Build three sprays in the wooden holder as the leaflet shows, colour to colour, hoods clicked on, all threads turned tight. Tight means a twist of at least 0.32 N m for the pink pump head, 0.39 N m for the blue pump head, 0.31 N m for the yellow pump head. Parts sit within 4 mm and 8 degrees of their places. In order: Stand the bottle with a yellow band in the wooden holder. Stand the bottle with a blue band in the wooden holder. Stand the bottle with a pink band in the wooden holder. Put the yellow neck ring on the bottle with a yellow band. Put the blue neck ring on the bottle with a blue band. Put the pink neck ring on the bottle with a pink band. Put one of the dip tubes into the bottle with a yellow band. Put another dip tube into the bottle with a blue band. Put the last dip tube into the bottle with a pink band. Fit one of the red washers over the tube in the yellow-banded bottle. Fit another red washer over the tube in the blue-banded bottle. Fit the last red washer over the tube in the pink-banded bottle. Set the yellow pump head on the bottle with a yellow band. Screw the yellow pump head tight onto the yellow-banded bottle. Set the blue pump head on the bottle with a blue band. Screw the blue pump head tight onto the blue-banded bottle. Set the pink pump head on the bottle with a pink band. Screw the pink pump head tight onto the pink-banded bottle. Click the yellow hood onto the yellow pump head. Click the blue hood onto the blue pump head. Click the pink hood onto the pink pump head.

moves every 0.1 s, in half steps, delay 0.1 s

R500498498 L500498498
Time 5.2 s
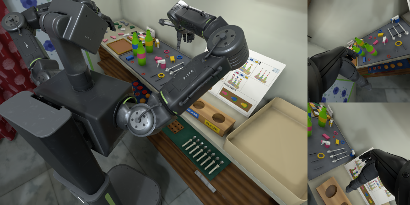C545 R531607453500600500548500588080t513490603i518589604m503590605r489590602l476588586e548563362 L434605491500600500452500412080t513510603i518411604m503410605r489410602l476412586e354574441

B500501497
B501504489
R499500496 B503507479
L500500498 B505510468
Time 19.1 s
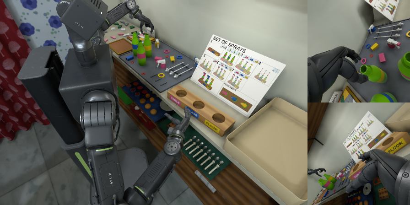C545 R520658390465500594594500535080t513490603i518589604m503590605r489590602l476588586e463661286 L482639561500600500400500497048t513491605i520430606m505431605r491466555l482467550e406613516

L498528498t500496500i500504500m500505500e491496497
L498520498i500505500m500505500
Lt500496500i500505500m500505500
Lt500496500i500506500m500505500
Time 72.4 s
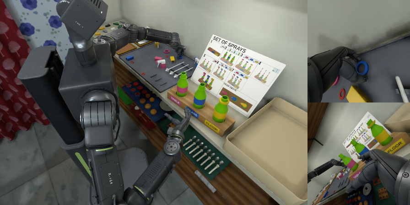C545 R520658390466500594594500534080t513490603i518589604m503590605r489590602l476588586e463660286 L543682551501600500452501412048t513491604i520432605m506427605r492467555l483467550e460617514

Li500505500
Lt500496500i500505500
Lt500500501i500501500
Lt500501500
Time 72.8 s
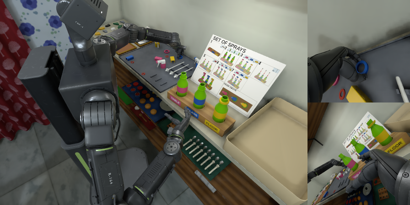C545 R520658390466500594594500534080t513490603i518589604m503590605r489590602l476588586e463660286 L543682551501600500452501412042t513487604i520437606m506428605r492467555l483467550e460617514

Lt500498500i500502500m500501500
Lt500493499i499506499m500502500r500500499l500500499
Lt501487498i499509499m499505499r500500498l500500498
L498500498t501485497i499510498m499507499r500500497
L498496498t501484497m500508499l500500498
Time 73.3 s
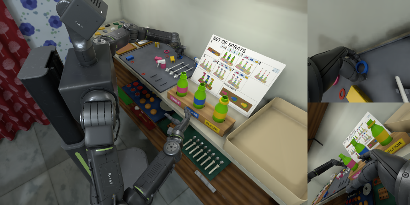C545 R520658390466500594594500534080t513490603i518589604m503590605r489590602l476588586e463660286 L542682551500600500452500412039t512485604i520437605m505431605r492467554l482467549e460617514

L498490500i499511498m500505499r500500498l501500498
L498482500t502488498m500503500r500500498
L498474498t502491499i499510499m500501500r500500498l500500498
L497472496t502490499r500500498l500500498e496482503
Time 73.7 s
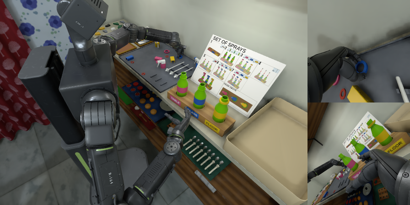C545 R520658390466500594594500534080t513490603i518589604m503590605r489590602l476588586e463660286 L542680551500600500452500412035t512484604i520437605m505435605r492467551l483467546e459616514

L497470496r500500498
L498466498t503489498l500499498
L498470500
Lr499499499
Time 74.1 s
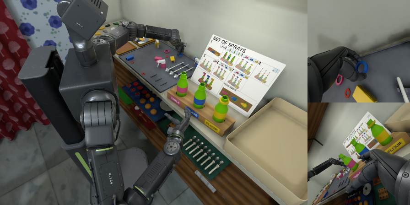C545 R520658390466500594594500534080t513490603i518589604m503590605r489590602l476588586e463660286 L542675551500600500452500412036t512484604i521437606m505434605r492467549l482466544e458613515

L500492498
hold
hold
Lr500499499l500499499
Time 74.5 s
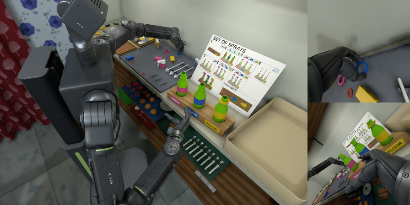C545 R520658390466500594594500534080t513490603i518589604m503590605r489590602l476588586e463660286 L542674551500600500452500412036t513484604i521437606m505434605r491466548l482466543e458613515

L497484496500502500500
L499458494500508500500
L499432480500518500500
L500416458500528500500
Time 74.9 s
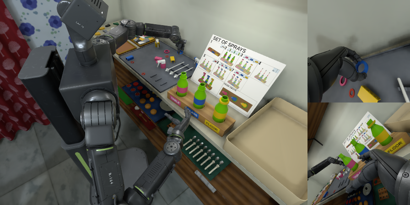C545 R520658390466500594594500534080t513490603i518589604m503590605r489590602l476588586e463660286 L543668550500600500448500414036t513484604i521437606m505434605r492465547l482465543e456611516

L502418431500534500500
L506430404500540500500t502487498i498511498m500502500r500499499
L507446384500542500500t502486497i498511497m500503499
L509458371500544500500t502485497i498512497m500504499
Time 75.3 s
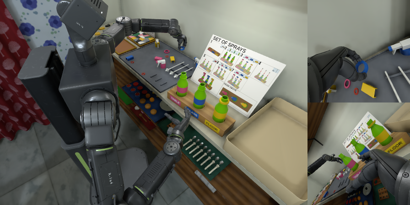C545 R520658390466500594594500534080t513490603i518589604m503590605r489590602l476588586e463660286 L544656535501600500430501428035t513484604i520437606m505435605r492465547l482465543e451608518

Re502500498 L508466365498542500500m500503499r500499500e496486501
L508468365498542500500e504488499
L508468365498542500500e514488496
L508468365498542500500e523488493
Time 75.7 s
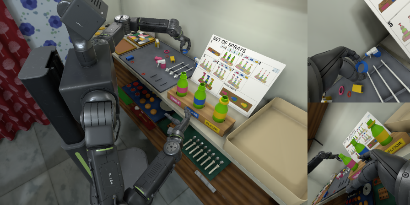C545 R520658390466500594594500534080t513490603i518589604m503590605r489590602l476588586e463660286 L545650512501600500414501448035t513484604i520438606m505435604r492464547l482465542e451606518

L508470363498542500500
L508470363498542500500
L508470363498542500500
L508468365498540500500
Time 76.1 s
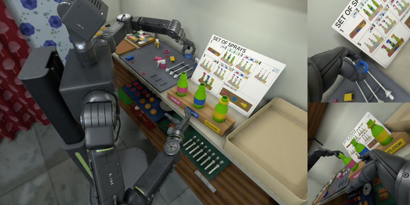C545 R520658390466500594594500534080t513490603i518589604m503590605r489590602l476588586e463661286 L547644488501600500404501471035t513484604i520438606m505435604r492464547l482465542e456604516

L508470363498540500500e553484478
L508468363498542500500e559482473
L508470365498542500500e562484469
L508468365498542500500e563482464
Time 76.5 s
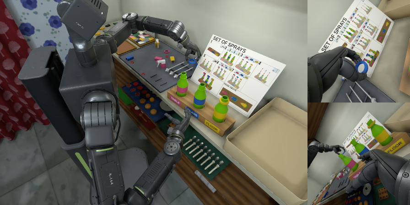C545 R520658390466500594594500534080t513490603i518589604m503590605r489590602l476588586e463660286 L549639465501600500400501496035t513484604i520438606m505435604r492464547l482465542e466601511

L509470367498540500500e567480458
L508468365498540500500
L507470368498542500500
L507470368498542498500
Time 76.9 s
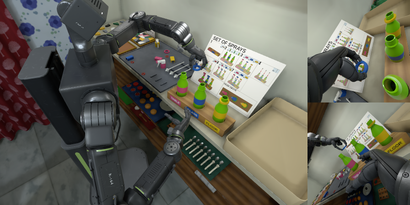C545 R520658390466500594594500534080t513490603i518589604m503590605r489590602l476588586e463660286 L551634441500600499402500521035t513484604i520438606m505435604r492464547l482465542e479597503

L506478376498542498500
L505488386498540498500
L505506410498532500500e544500453
L503524439498520500500
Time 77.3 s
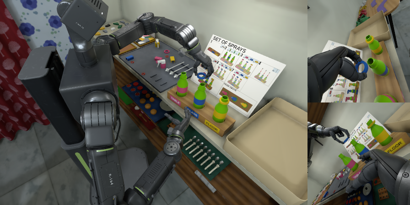C545 R520658390466500594594500534080t513490603i518589604m503590605r489590602l476588586e463660286 L553632420500600499410500544035t513484604i520438606m505435604r492464547l482465542e489597493

L501530467
hold
L498508498t501490498i499509498m500501500
hold
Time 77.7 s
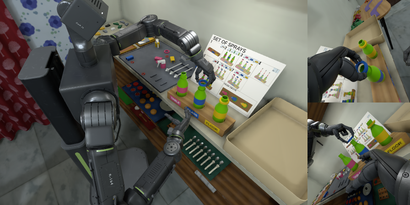C545 R520658390466500594594500534080t513490603i518589604m503590605r489590602l476588586e463660286 L553636416499600498412500547035t513484604i520438606m505435604r492464547l482465542e491598491

hold
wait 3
L496500503
hold
L496500503
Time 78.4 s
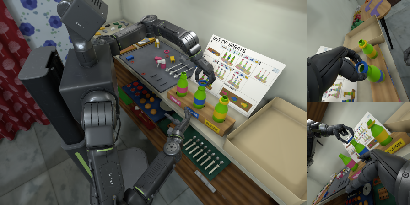C545 R520658390466500594594500534080t513490603i518589604m503590605r489590602l476588586e463660286 L553636416500600498412501547036t512485604i520438605m505435605r492464547l482465542e491598491

hold
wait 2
L496502499
L496508499498500498500
L496516499
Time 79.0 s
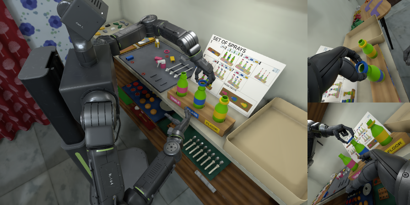C545 R520658390466500594594500534080t513490603i518589604m503590605r489590602l476588586e463660286 L553636416500600498412501547036t512485604i520438605m505435605r492464547l482465542e491599491

L498522500
L498526500500500500500
L498528500
L498526500
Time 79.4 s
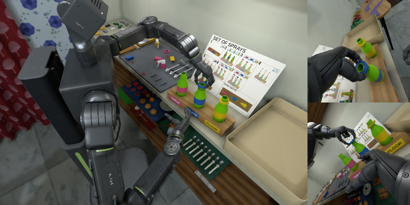C545 R520658390466500594594500534080t513490603i518589604m503590605r489590602l476588586e463660286 L553640416500600497412501547036t512485604i520438605m505435605r492464547l482465542e491601492

hold
hold
hold
Lt502492499i499506499m500501500
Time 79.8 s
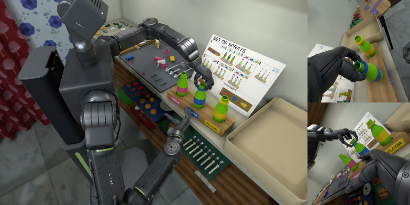C545 R520658390466500594594500534080t513490603i518589604m503590605r489590602l476588586e463660286 L553643416500600497412501547036t512485604i520438605m505435605r492464547l482465542e491602492

Lt501497500i500502500m500501500
Lt500501500i500499500m500499500
L498496500t500501500i500499500m500498500
L496488501t500502500i500498500m500498500
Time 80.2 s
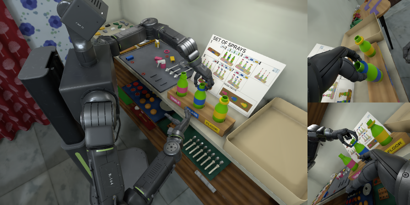C545 R520658390466500594594500534080t513490603i518589604m503590605r489590602l476588586e463660286 L553643416500600497412501547039t513486604i520436606m505434605r492464547l482465542e491602492

L496478501t500502500i500498500m500497500
L496462501t500506500i500493500m500494500r500501501l500501501
L499452506t500508500i500491500m500493500
L505456532500494500500m500496501r500502505l500501503
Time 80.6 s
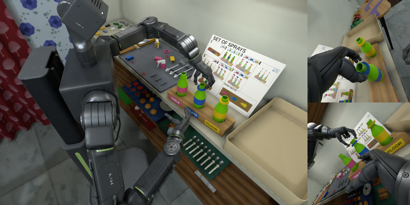C545 R520658390466500594594500534080t513490603i518589604m503590605r489590602l476588586e463660286 L553637416500600497412501547050t512491604i520429606m505428605r492465548l482466543e491600492

L511470563500486500500r500501503
L516494597500478500500r500501506l501501505e465496538
L520510618502470500500e454502547
L519522631502468500500r500500504l500500502e449510550
